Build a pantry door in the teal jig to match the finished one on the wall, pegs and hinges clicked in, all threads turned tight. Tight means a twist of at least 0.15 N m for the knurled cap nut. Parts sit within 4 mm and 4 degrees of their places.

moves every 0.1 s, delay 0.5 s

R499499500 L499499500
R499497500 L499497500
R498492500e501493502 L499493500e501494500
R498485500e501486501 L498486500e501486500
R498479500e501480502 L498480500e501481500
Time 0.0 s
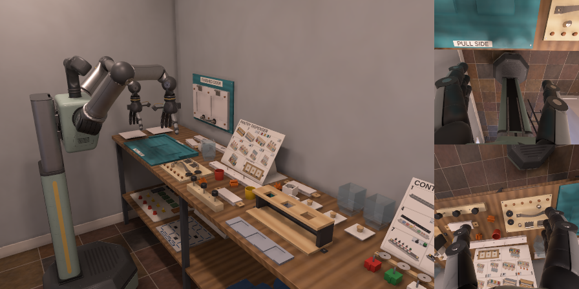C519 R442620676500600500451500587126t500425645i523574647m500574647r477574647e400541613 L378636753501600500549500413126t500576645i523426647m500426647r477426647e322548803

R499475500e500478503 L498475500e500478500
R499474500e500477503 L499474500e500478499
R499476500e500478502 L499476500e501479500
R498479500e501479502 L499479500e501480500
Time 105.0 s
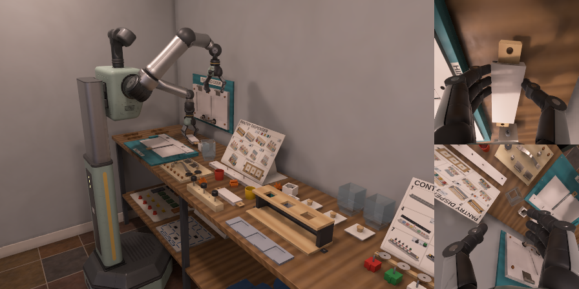C519 R499583758499600500404499527069t500456645i523543646m500542647r477543647e461506691 L452683851500600500592500539049t500534644i523468647m500468646r477467647e384580843

L457495495500482500500e465495516
L456496495500481500500
L456498494500481500500
L457500494500481501500
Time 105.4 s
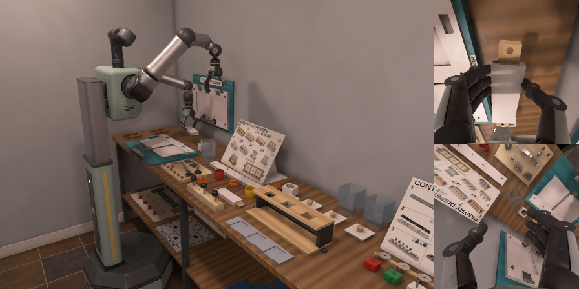C519 R499583758499600500404499527069t500456645i523543646m500542647r477543647e461506691 L449667850500600501590499543049t500534644i523468647m500468646r477467647e380568847

L457499494499481501500
L457499494499481500500
L457498494500482500500
L456499494500482500500
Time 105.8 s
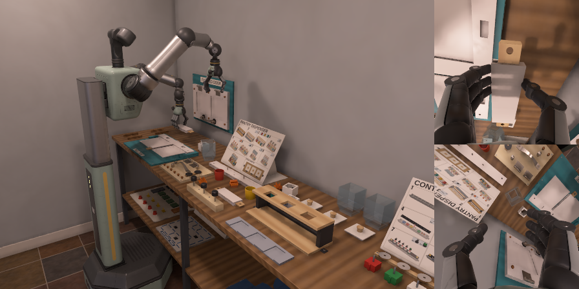C519 R499583759500600500404500527069t500456645i523543646m500542647r477543647e461506691 L430664848500600500574499567049t500534644i523468647m500468646r477467647e359564856

L457499494500481500500
L457499494500481501500e462501499
L458498494500481501500e463500497
L457498494500481500500e458502493
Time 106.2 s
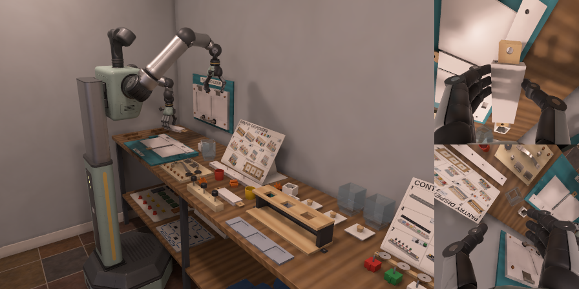C519 R499583758499600500404499527069t500456645i523543646m500542647r477543647e461506691 L414664847500600500555500583049t500534644i523468647m500468646r477467647e346566859

L457499494500481500500e457503491
L457499493500482500500
L458498493500482500500
L457499494500481500500
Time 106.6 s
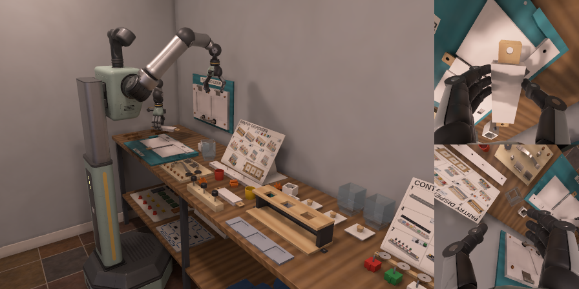C519 R499583759500600500404500527069t500456645i523543646m500542647r477543647e461506691 L393664845500600500526500597049t500534644i523468647m500468646r477467647e323567859

L458499494500481500500
L458499494500481500500
L458499494500482501500
L458501494500482501500
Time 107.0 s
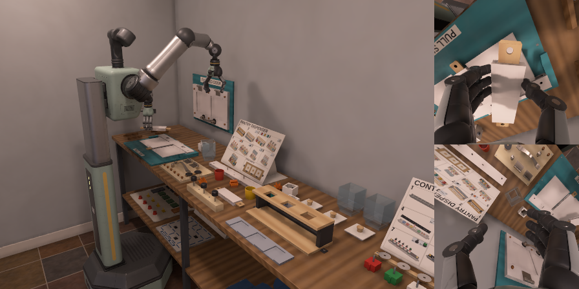C519 R499583759500600500404500527069t500456645i523543646m500542647r477543647e461507692 L374664843500600500498500600049t500534644i523468647m500468646r477467647e303569854

L461506494500482500500e466494472
L466512495500484500500e474488477
L474519496500489500500e484490486
L485525498500494500500e496496497
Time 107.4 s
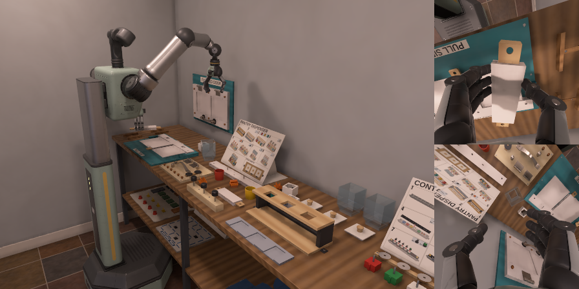C519 R499583759500600500404499527069t500456645i523543646m500542647r477543647e461507692 L358664841501600500473500596049t500534644i523468647m500468646r477467647e288571846

L494524499e503501504
L499519499500499500500
L500511499
L499504498
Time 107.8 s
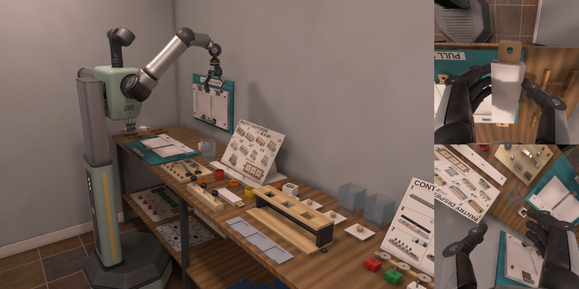C519 R499583758500600500404500527069t500456645i523543646m500542647r477543647e461506692 L339668839500600500447500585049t500534644i523468647m500468646r477467647e271568832

hold
hold
hold
hold
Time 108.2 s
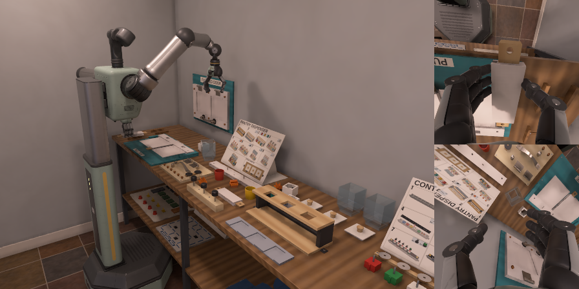C519 R499583759500600500404500527069t500456645i523543646m500542647r477543647e461507692 L336678839500600499443500582049t500534644i523468647m500468646r477467647e273568834

hold
L502499499
hold
hold
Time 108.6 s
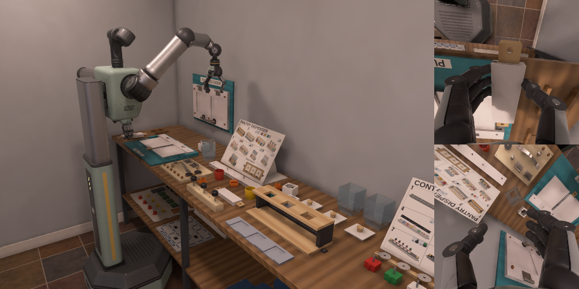C519 R499583758500600500404500527069t500456645i523543646m500542647r477543647e461507692 L336679839500600500443500582049t500534644i523468647m500468646r477467647e273568834

hold
L502507507501501499500
L504516514502502498500
L504519513
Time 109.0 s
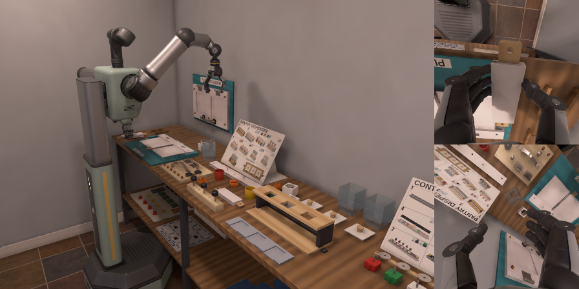C519 R499583759500600500404500527069t500456645i523543646m500542647r477543647e461507692 L337679839500600499443500582049t500534644i523468647m500468646r477467647e273569834

L503517508501501499500
L502513502
L501509497
L502504494
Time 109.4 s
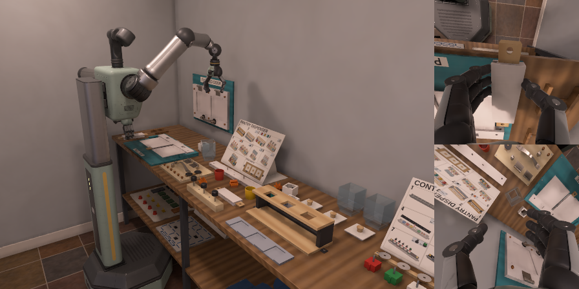C519 R499583758500600500404500527069t500456645i523543646m500542647r477543647e461507692 L337682841501600500444500583049t500534644i523468647m500468646r477467647e274569835

L503501493
L503499494
hold
hold
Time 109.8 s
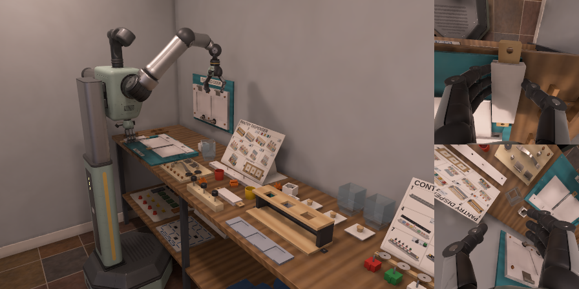C519 R499583759500600500404500527069t500456645i523543646m500542647r477543647e461507692 L339689845502600501445500584049t500534644i523468647m500468646r477467647e279570839

hold
hold
hold
L499498499
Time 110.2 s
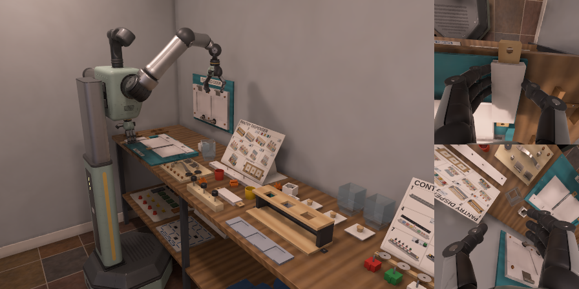C519 R499583759500600500404500527069t500456645i523543646m500542647r477543647e461507692 L340690843502600501445500584049t500534644i523468647m500468646r477467647e280570840

hold
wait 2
L504500500500500499500
L509500502
L512500505
